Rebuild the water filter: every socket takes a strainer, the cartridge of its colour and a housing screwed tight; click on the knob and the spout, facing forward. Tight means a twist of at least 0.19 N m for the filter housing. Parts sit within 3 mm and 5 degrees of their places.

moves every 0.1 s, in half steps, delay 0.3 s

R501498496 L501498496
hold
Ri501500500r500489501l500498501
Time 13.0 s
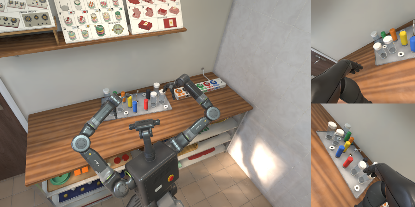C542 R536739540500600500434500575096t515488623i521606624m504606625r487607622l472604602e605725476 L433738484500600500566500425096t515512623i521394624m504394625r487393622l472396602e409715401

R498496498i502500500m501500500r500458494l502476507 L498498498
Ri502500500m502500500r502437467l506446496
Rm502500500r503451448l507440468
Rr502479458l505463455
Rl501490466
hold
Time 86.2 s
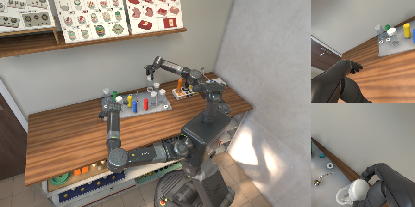C542 R496742598501600499454501589050t515509625i523573626m506574625r489543556l478542551e580702546 L433738465500600500570500429096t515512623i521394624m504394625r487393622l472396602e464703371

R495558493
R500528498
hold
hold
hold
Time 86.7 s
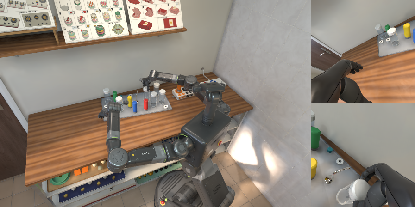C542 R489766592500600499455501590050t515509625i523573626m506574625r489543556l478542551e576714545 L433738465500600500570500429096t515512623i521394624m504394625r487393622l472396602e464703371

hold
hold
R506496501
hold
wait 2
R502508498
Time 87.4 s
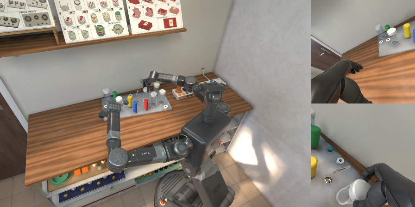C542 R490767592500600499455501590050t515509625i523573626m506574625r489543556l478542551e576715545 L433738465500600500570500429096t515512623i521394624m504394625r487393622l472396602e464703371

R502520498
R502524498e497508497
R504518499
R504508499
hold
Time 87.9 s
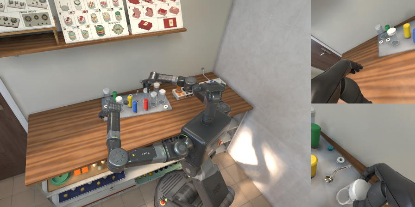C542 R489770592500600499455501590050t515509625i523573626m506574625r489543556l478542551e576716545 L433738465500600500570500429096t515512623i521394624m504394625r487393622l472396602e464703371

R504500501
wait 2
Rt500515499i500492498m500493498
Rt500501500i500500501m500499500
Rt500499500i500501500m500501500
Rt500499500i499502500m500502500
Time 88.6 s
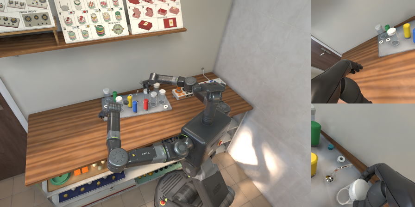C542 R490772592500600499455501590050t514508624i524573626m506574625r489543556l478542551e576716545 L433738465500600500570500429096t515512623i521394624m504394625r487393622l472396602e464703371

Rt500499500i500502499m500502500
Rt500498500i500503500m500503500
Rt500493500i500512500m500512500r500500503l501498502
Ri500514500m500512500r500499504l500499503
Rt500497500i500510500m500509500r501498507l501498505
Rt501502500
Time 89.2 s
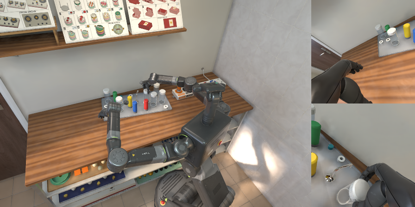C542 R490772592500600499455501590057t514505624i524576625m506577625r489543556l478542551e576716545 L433738465500600500570500429096t515512623i521394624m504394625r487393622l472396602e464703371

R502490498t501504500r500501503
R502476498t500504500r500500502l500500502
R504462499500504500500t500503500r500500502
R505454497502508500500l500500502
R506460493502510500500r500499501
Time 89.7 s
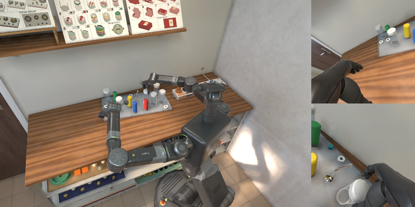C542 R490772592500600499456501590073t515501624i524589626m506589625r490541563l479539556e576716545 L433738465500600500570500429096t515512623i521394624m504394625r487393622l472396602e464703371

R506478491502512500500r500499501
R508494494500510500500l501500501
hold
hold
hold
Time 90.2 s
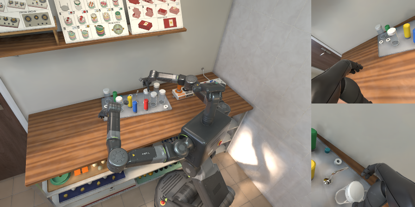C542 R490764591500600500460500592070t515504624i524590626m506589625r490540565l478539559e576712545 L433738465500600500570500429096t515512623i521394624m504394625r487393622l472396602e464703371

R502514500
R502528502
R503538503
R503532503
R504522501
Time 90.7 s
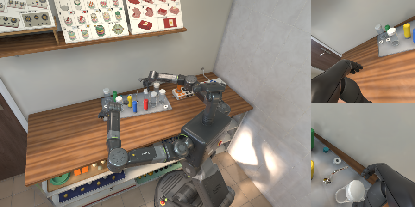C542 R490766591500600500463500593070t515504624i524589626m506589625r490540566l479539559e576712545 L433738465500600500570500429096t515512623i521394624m504394625r487393622l472396602e464703371

hold
hold
hold
Rt500505500i500497500m500495500
hold
Rt500505500i500497500m500495500
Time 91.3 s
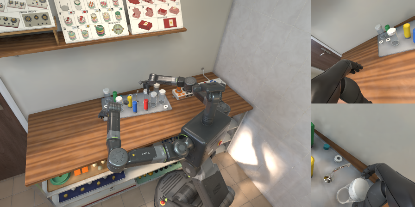C542 R490772591500600500463500593070t515504624i524589626m506589625r490540566l479539559e576716545 L433738465500600500570500429096t515512623i521394624m504394625r487393622l472396602e464703371

Rt500504500i500496500m500495500
Rt500504500m500495500
Rt500504500i500496500m500495500
Rt500499500i500496500m500495500
Ri500496500m500501500
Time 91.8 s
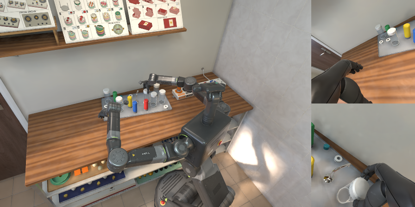C542 R490772591500600500463500593058t515510624i524585626m506582625r490540566l479539559e576716545 L433738465500600500570500429096t515512623i521394624m504394625r487393622l472396602e464703371

Ri500495500m500501500
Ri500495500
Rt500502500i500499500m500499500
Rt500513499i499496499m500494499r500500499l500500499
Rt501524497i499491498m500489498r500500497l500500497
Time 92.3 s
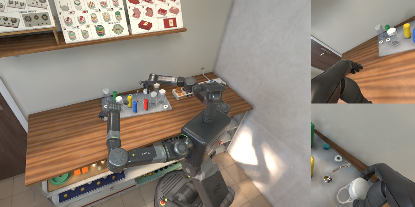C542 R490772591500600500463500593056t515509624i524579626m506580625r490540566l479539559e576716545 L433738465500600500570500429096t515512623i521394624m504394625r487393622l472396602e464703371

Rt502530494i499485497m499487496
R504484499t502528495r500500497l501500497
R504462499t502530494i498483497m500485496r500500497e500474498
R504430501r500500497l500500498
R506400501r500500497l500500498
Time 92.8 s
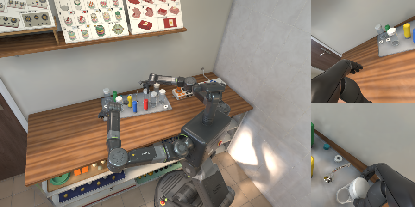C542 R490772591500600500463500593050t515513624i524578625m506578625r490540563l479540557e576716545 L433738465500600500570500429096t515512623i521394624m504394625r487393622l472396602e464703371

R510376502
R515362505r500501497l500501498
R523358507
R532360511e504434484
R557382521t503530494r499501499l500501499
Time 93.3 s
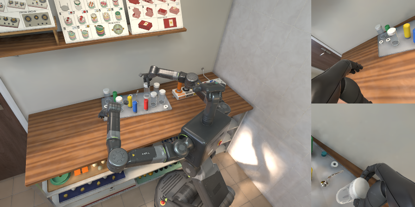C542 R491750592500600500463500593050t515512624i524578625m506577625r491540559l479540554e576707544 L433738465500600500570500429096t515512623i521394624m504394625r487393622l472396602e464703371

R590414537
R620450550
R635470557r500501499l500501499e616488541
R637480556
R636480553
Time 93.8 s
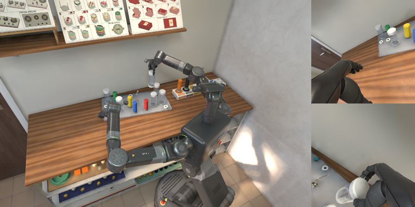C542 R501724596500600500463500593050t515512624i524578625m506577625r490541557l478541552e583693545 L433738465500600500570500429096t515512623i521394624m504394625r487393622l472396602e464703371

R632480550
R632480552
R631482554e585508505
R633484555e580506500
R622494550e570512497
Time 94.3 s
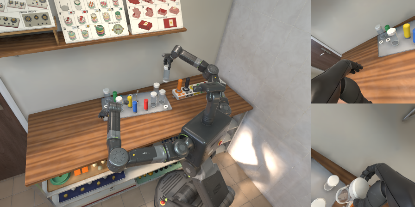C542 R537718612500600500463500593050t515512624i524578625m506577625r490542556l478542551e611693553 L433738465500600500570500429096t515512623i521394624m504394625r487393622l472396602e464703371

R607512543e562520498
R579528530e549522499
R547536517
R519530506
R506516499
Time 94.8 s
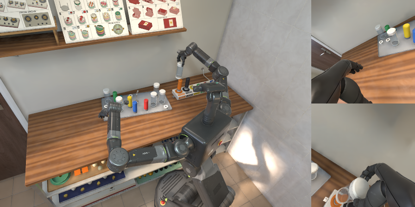C542 R567718625500600500463500593050t515512624i524578625m506577625r490542556l478542551e630696554 L433738465500600500570500429096t515512623i521394624m504394625r487393622l472396602e464703371

hold
hold
hold
hold
hold
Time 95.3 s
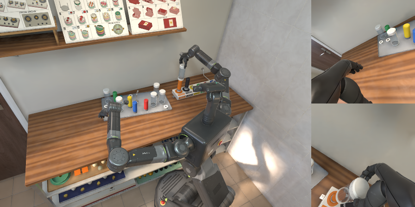C542 R571723626500600500463500593050t515512624i524578625m506577625r490542556l478542551e636699554 L433738465500600500570500428096t515512623i521394624m504394625r487393622l472396602e464703371

R498498498
R499498496
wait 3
R500506498502502500500
R500516500504500499500
R500528500
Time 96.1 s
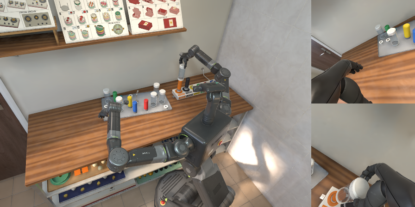C542 R571723626500600500463500593050t515512624i524578625m506577625r490542556l478542551e636699554 L433738465500600500570500428096t515512623i521394624m504394625r487393622l472396602e464703371

R502532498502494500500
R503534497500480500500t501530494m500487497r500501500
R502534498500466500500
R500538498500450500500
R500546498500440502500
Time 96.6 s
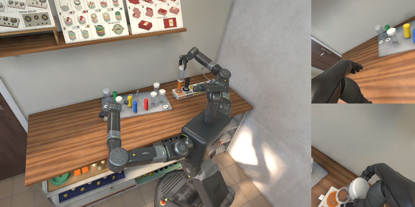C542 R570727626501600502463499593050t515512624i524578625m506577625r490542556l478542551e637702554 L433738465500600500570500429096t515512623i521394624m504394625r487393622l472396602e464703371

R500552498500432502500
R500552498502432502500e493524505
R500552498502430500500
R500550498502432500500
R501550496500436500500
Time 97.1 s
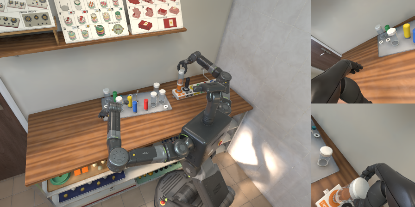C542 R570740626500600501427499569050t514512624i524578625m506577625r490543556l478542551e640708554 L433737465500600500570500429096t515512623i521394624m504394625r487393622l472396602e464703371

R500542498500446500500
R500530498500460500500
R500522498502474500500
R501518496502486500500
R501518496
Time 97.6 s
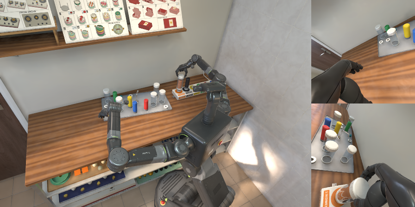C542 R570751626499600501403498525050t514512624i524578625m506577625r490543556l478542551e631714557 L433738465500600500570500429096t515512623i521394624m504394625r487393622l472396602e464703371

R503518497
R502516498
R500510498t503530494
hold
hold
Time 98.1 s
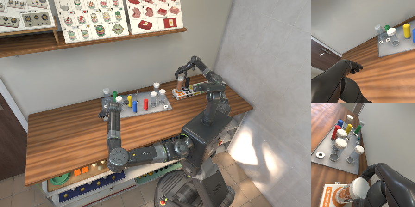C542 R570758626498600501400498508050t514512624i524578625m506577625r490543556l478542551e627717557 L433737465500600500570500429096t515512623i521394624m504394625r487393622l472396602e464703371

hold
R502502500498530498500t502527495i498485498m500488497
R502502500498560500500t502524496i498487498m500490498e574494490
R502502498500580500500t502522496i498488498m500491498
R502502498500586502500t501521497
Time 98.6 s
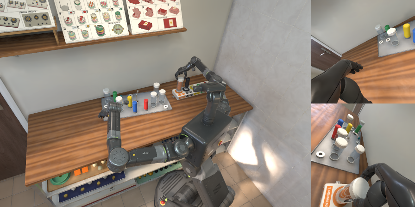C542 R570760626498600501400498508050t515512624i524578625m506577625r490543556l478542551e627717557 L433737465500600500570500429096t515512623i521394624m504394625r487393622l472396602e464703371

R502502498498588502500t501520497i498489498m500492498
R502502498498588502500t502519498m500492499
R500502498498588500500
R501502496498594498500t502518498i499490499
R501502496498604498500m500492499
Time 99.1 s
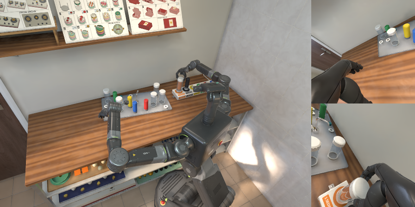C542 R570760626499600501424499564051t515512624i524578625m506577625r490543556l478542551e642715554 L433737465500600500570500429096t515512623i521394624m504394625r487393622l472396602e464703371

R501504496498614498500
R501504496498622498500
R501504496498624498500
R501504496498624498500e373492508
R501504496498618498500
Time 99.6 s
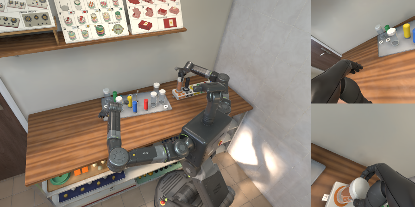C542 R571760626499600500486500599051t515512624i524578625m506578625r490543556l478542551e637712556 L433737465500600500570500429096t515512623i521394624m504394625r487393622l472396602e464703371

R501502496500602498500
R501502496500576500500
R501502496500542500500
R501502496498516500500t503517498
hold
